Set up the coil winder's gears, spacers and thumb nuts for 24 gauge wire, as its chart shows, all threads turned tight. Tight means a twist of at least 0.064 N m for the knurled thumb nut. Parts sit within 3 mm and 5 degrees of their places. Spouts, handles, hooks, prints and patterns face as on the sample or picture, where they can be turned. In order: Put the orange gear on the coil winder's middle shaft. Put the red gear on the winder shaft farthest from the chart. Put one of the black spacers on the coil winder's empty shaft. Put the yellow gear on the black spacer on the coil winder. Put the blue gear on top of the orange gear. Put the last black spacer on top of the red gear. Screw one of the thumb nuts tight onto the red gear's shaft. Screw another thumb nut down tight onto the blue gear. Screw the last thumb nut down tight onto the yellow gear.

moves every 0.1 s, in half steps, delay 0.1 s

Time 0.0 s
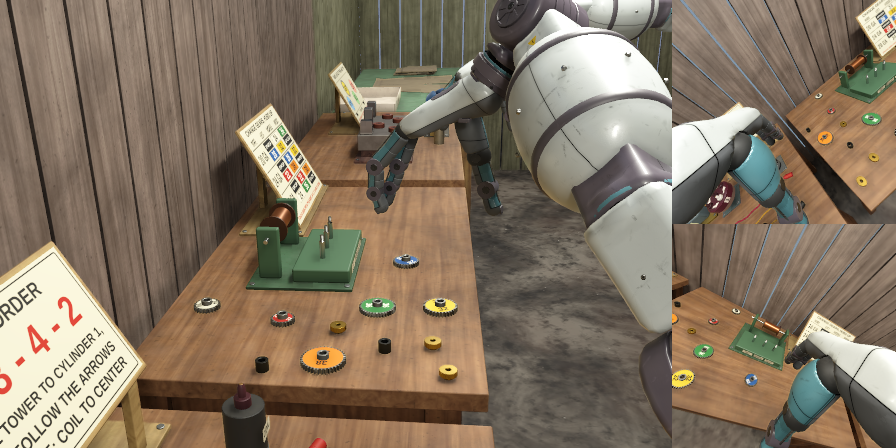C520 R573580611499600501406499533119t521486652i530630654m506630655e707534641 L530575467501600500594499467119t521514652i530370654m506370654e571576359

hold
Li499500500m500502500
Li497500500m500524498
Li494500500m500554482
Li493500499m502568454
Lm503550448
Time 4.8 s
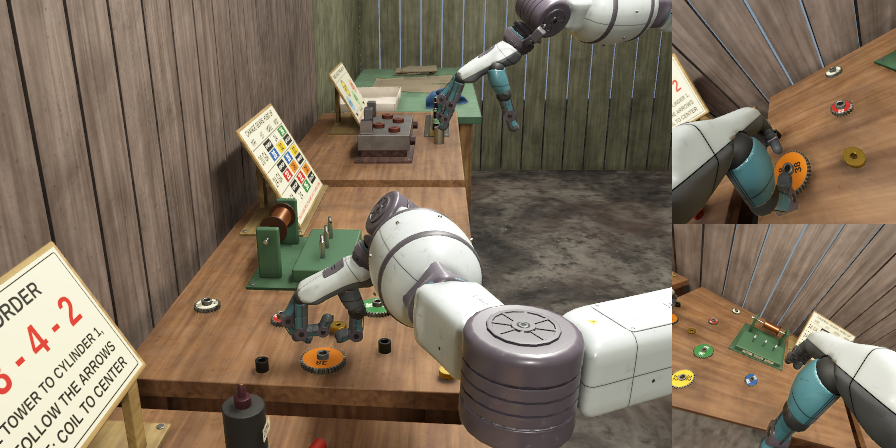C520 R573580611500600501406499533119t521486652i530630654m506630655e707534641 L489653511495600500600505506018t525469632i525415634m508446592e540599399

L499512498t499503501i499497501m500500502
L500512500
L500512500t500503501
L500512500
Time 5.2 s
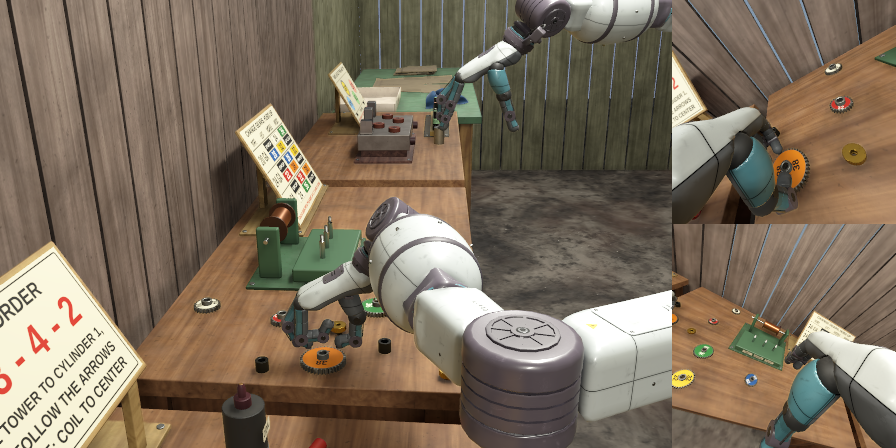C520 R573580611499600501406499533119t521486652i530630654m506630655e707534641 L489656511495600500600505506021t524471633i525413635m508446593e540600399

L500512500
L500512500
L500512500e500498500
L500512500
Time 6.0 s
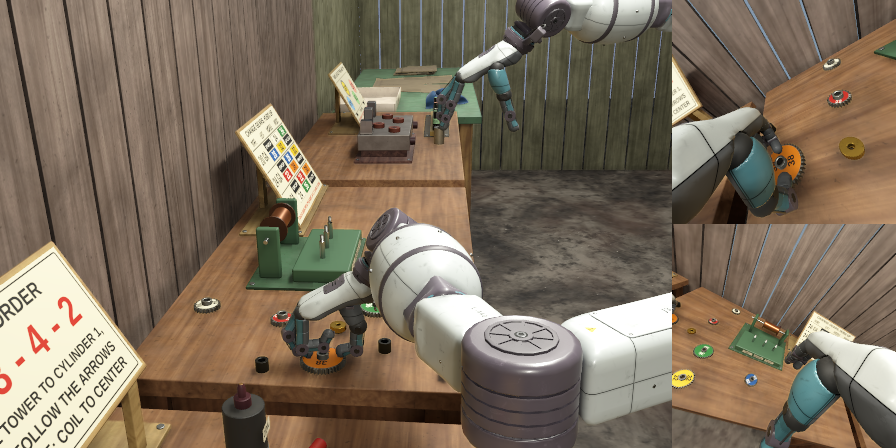C520 R573580611499600501406499533119t521486652i530630654m506630655e707534641 L489659511495600500600505506021t524470633i525413635m508446593e540602399

hold
hold
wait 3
L497500499t500496500i500503500
L494500496t500495500i501504500
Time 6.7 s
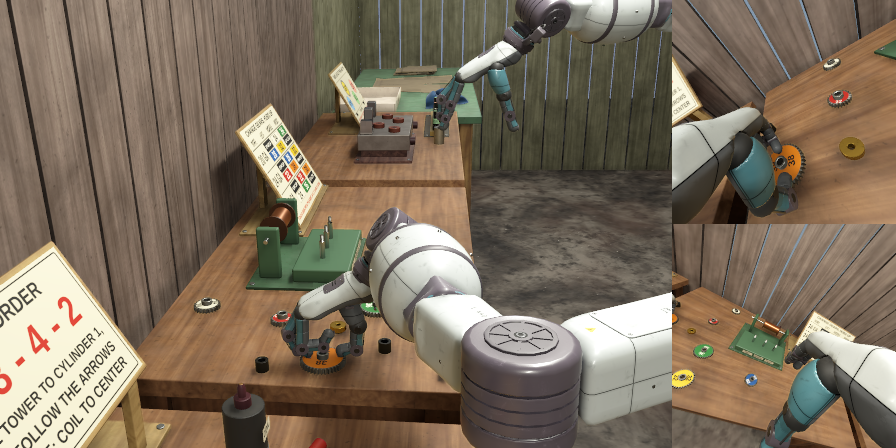C520 R573580611499600501406499533119t521486652i530630654m506630655e707534641 L489659511495600500600505506021t524470633i525413635m508446593e540602399

L494504496i501504500
L497506499i501504500
L500506500i500504500
L500506500t500499501i500504501
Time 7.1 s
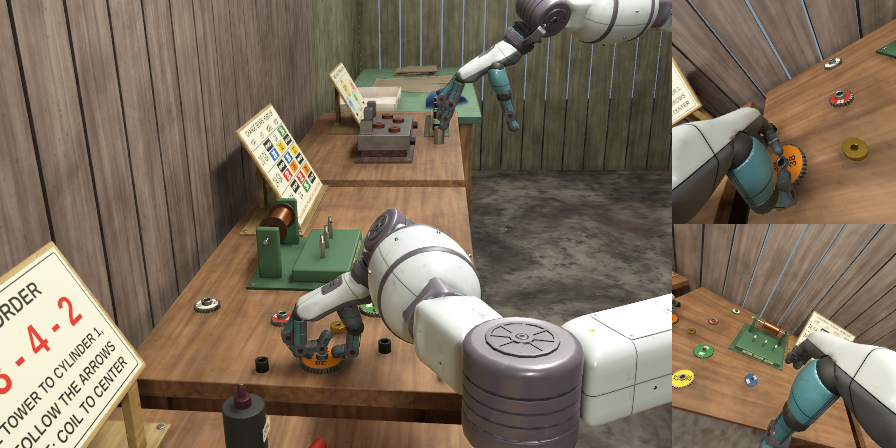C520 R573580611499600501406499533119t521486652i530630654m506630655e707534641 L489659510495600500600505506012t524465632i526419635m508446593e540602399

Lt500498501i500504501
Lt500498501i500505500
Lt500497501i500500499
Lt500497500
Lt500497500i500499500
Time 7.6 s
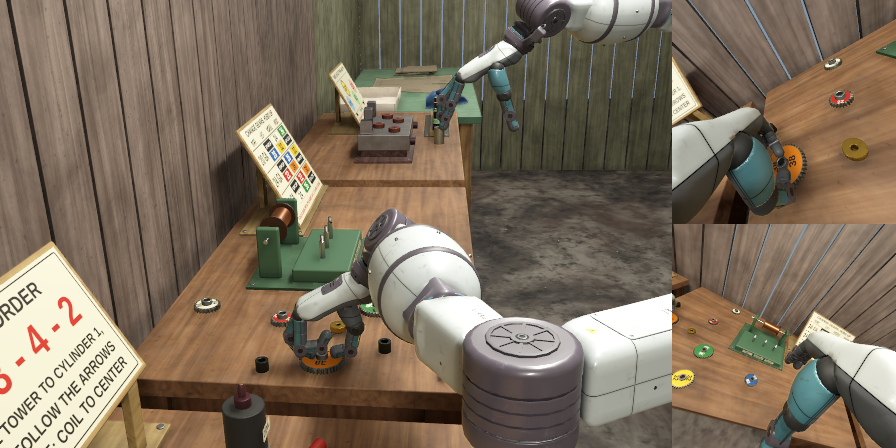C520 R573580611499600501406499533119t521486652i530630654m506630655e707534641 L489659510495600500600505506009t524462633i526420635m508446593e541602399

hold
Lt500497500i500500501
Lt500497501
hold
Lt500498501
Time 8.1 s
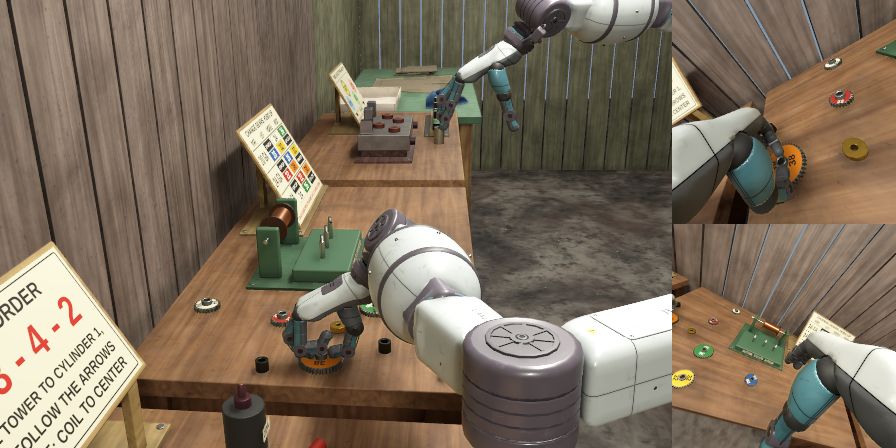C520 R573580611499600501406499533119t521486652i530630654m506630655e707534641 L488659510495600500600505506005t524459633i526420635m508446593e541602399

Lt500498500
Lt500498500
Lt500502500i500501500
Lt501494497i501509496m500500498
Lt502486493i503517492m501501496
Lt503479489i504521489
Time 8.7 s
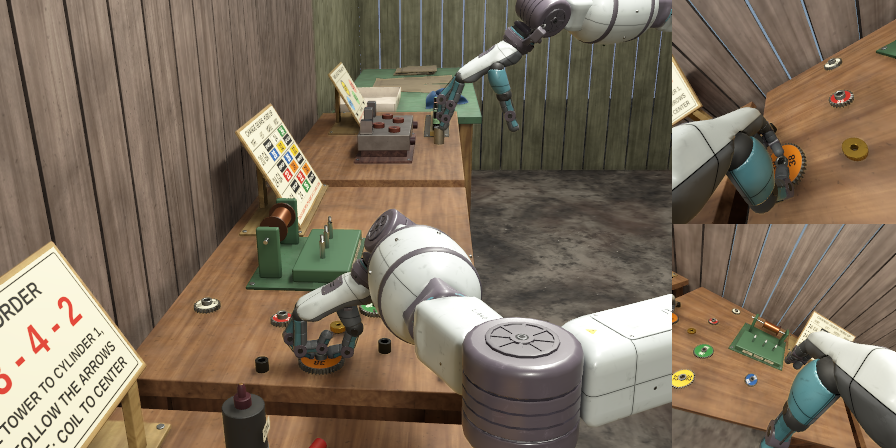C520 R573580611499600501406499533119t521486652i530630654m506630655e707534641 L488659510495600500600505506003t524457632i526422634m508446591e541602399

Lt503480490m500500496
Lt503479489i504520490m500500496
Lm500500496
Lm500500496
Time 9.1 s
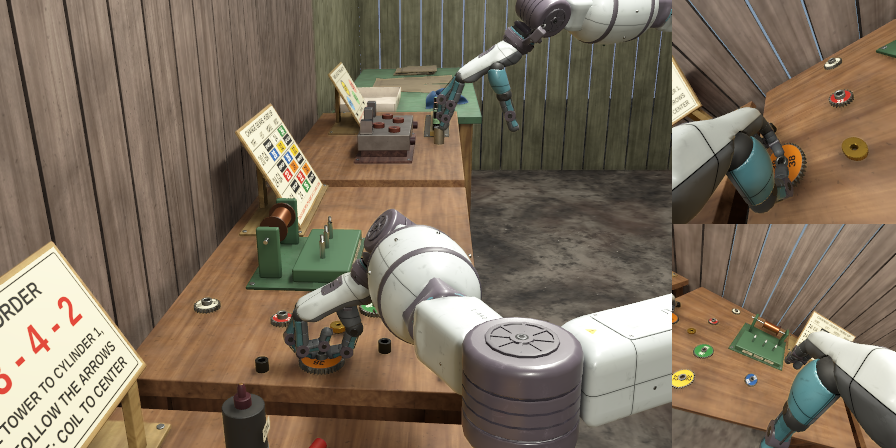C520 R573580611499600501406499533119t521486652i530630654m506630655e707534641 L488659510495600500600505506002t524457632i528423634m509446586e540602399

Lm500500496
L500504500
L500496500m500500496
L500482500
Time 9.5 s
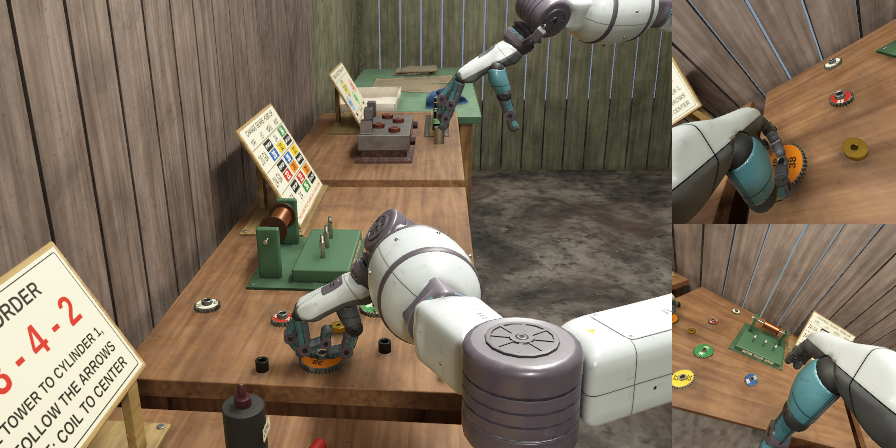C520 R573580611499600501406499533119t521486652i530630654m506630655e707534641 L488659510495600500600505506002t523457633i529423635m509446582e540602399

L501462504
L502442512t505479488m500498499e497472509
L502428531500502500500e490462528
L502424552500504500500e484462547
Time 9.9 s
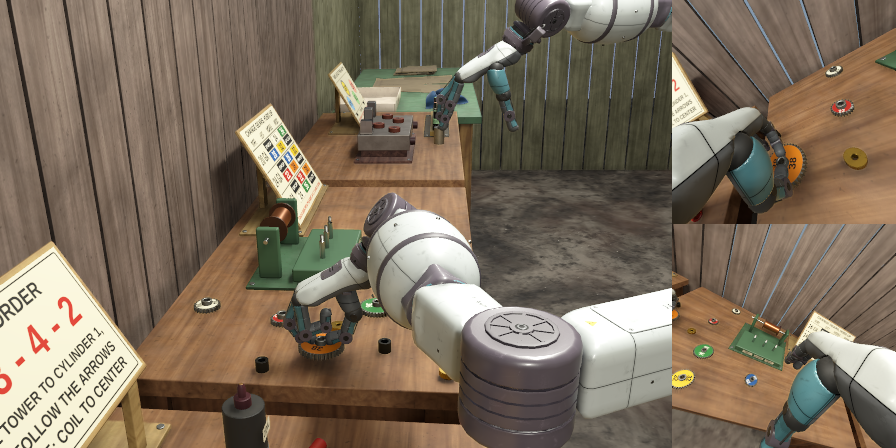C520 R573580611500600501406499533119t521486652i530630654m506630655e707533641 L488647515495600500600505506003t523457633i529423635m509444579e540597401

L502434577500504500500e478468568
L502448594500504500500e476474586
L505464604498506501500e477478596
L505474606500508500500e481486595
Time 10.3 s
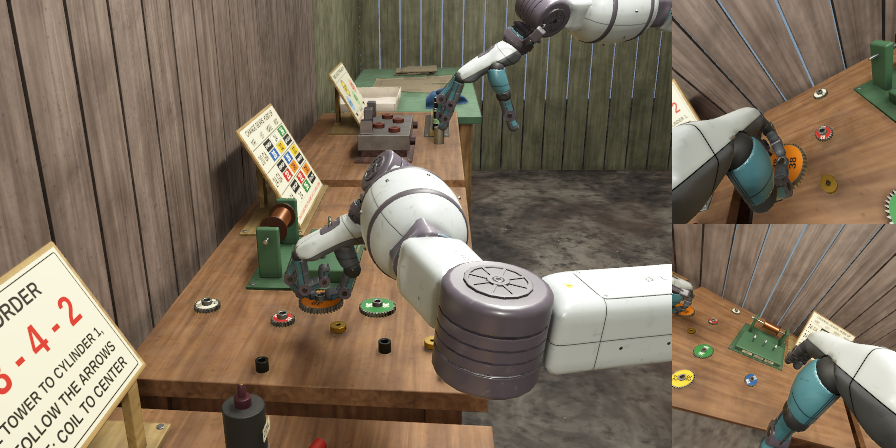C520 R573580611500600501406499533119t521486652i530630654m506630655e707534641 L489638532496600499600505502003t523457633i529423635m509444579e535591418

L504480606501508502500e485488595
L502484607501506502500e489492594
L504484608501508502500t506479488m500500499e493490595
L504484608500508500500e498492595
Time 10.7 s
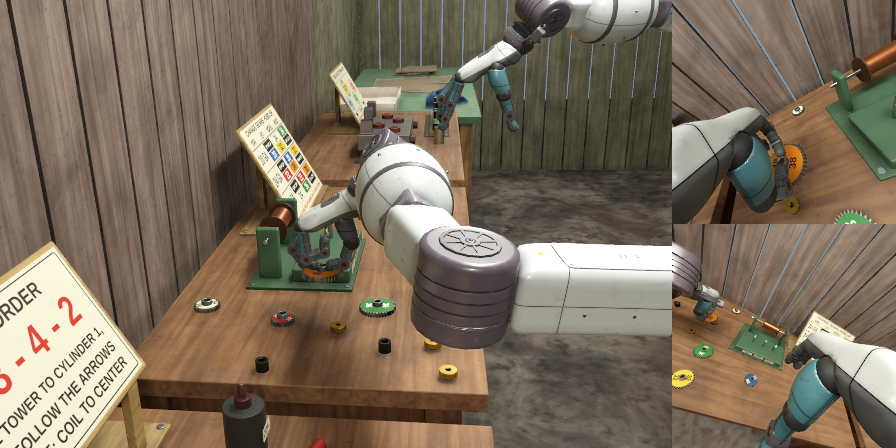C520 R573580611500600501406499533119t521486652i530630654m506630655e707534641 L489634557495600499600505496003t524457633i529423635m509444579e532589439

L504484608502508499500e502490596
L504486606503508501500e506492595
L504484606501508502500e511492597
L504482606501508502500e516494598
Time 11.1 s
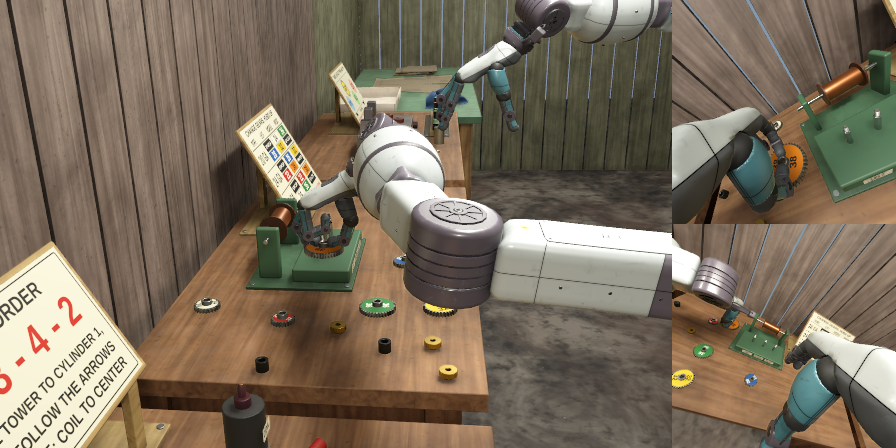C520 R573580611500600501406499533119t521486652i530630654m506630655e707534641 L490631580496600500599504490000t526449629i529432631m509444578e534587460

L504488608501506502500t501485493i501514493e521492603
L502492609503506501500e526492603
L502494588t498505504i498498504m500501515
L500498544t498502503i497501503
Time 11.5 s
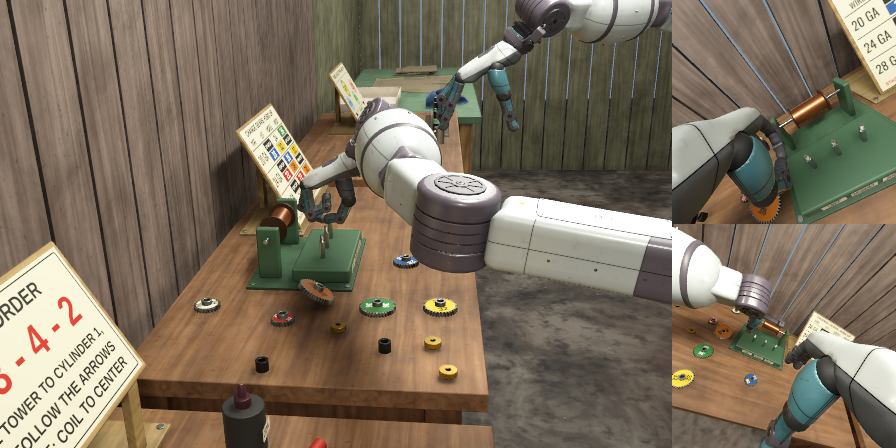C520 R573580611500600501406499533119t521486652i530630654m506630655e707534641 L491629599496600500599504487000t526448631i530432633m509445581e539586481

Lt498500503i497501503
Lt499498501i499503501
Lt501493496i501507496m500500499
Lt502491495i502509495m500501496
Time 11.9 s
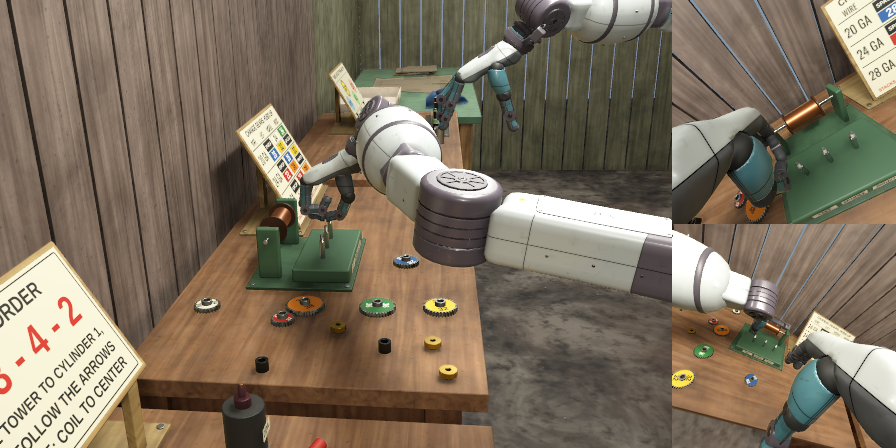C520 R573580611500600501406499533119t521486652i530630654m506630655e707534641 L490629600495600501599505487000t524449633i528433635m509446592e539586482

Lt501496498i501504498
L499500496t500498499i500502499
L494502483t500505500i499495500m499500500
L489508466t500515500i498486500m500499503
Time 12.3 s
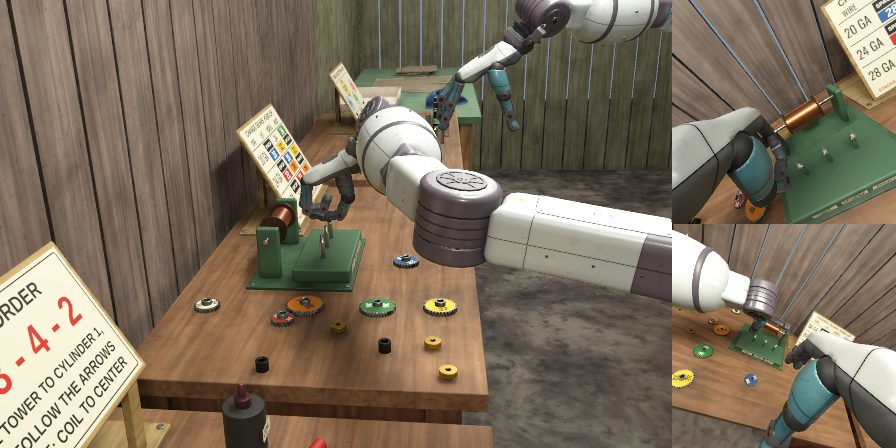C520 R573580611499600501406499533119t521486652i530630654m506630655e707534641 L490629599495600501599505487000t524450633i527432635m509446589e539586481

L481518443500498500500t500520501i498482500m500500503
L474530422500496500500m500500503e479512429
L470540409500494500500e479516416
L470546404500494500500e481524411
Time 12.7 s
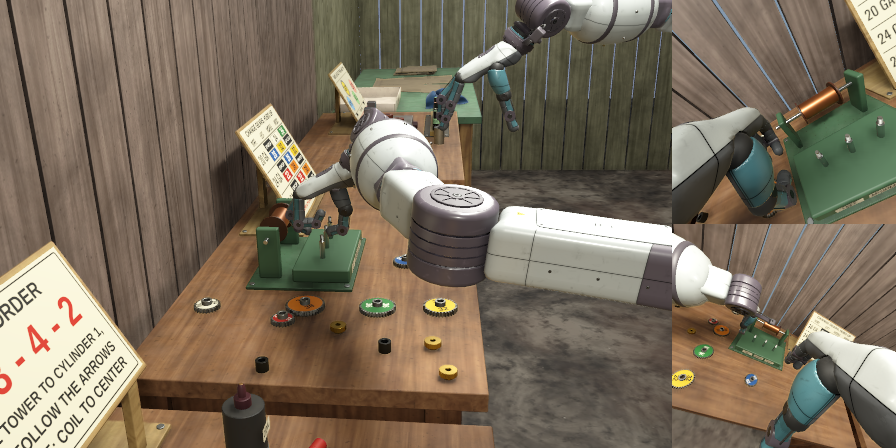C520 R573580611499600501406499533119t521486652i530630654m506630655e707534641 L485635584495600501599505490018t524469634i525415635m508446593e535589467

L471556406499494498500t500500499e485528416
L472562416499494498500
L479568435499494498500t500499500
L486564458500494500500
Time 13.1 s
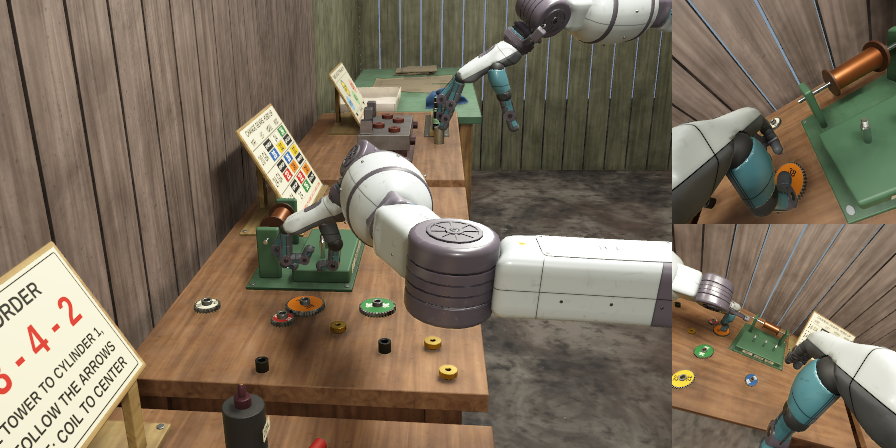C520 R573580611499600501406499533119t521486652i530630654m506630655e707534641 L479649565495600501600505495018t524469633i525415635m508446593e532596451

L493550479
L497532492
L500514500e500500500
hold
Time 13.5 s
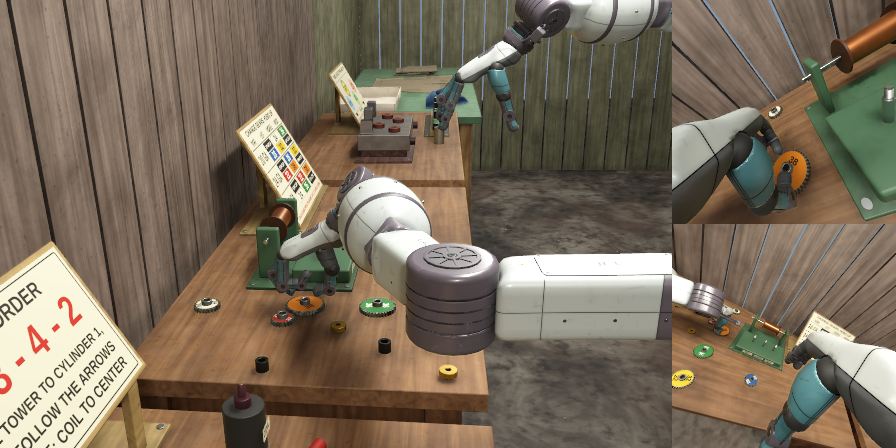C520 R573580611500600501406499533119t521486652i530630654m506630655e707534641 L479655563495600501600505496018t524468634i525415635m508446593e532600448

hold
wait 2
L501508497t500498500i500503500
L503518497t500496500i500505500
L501524497
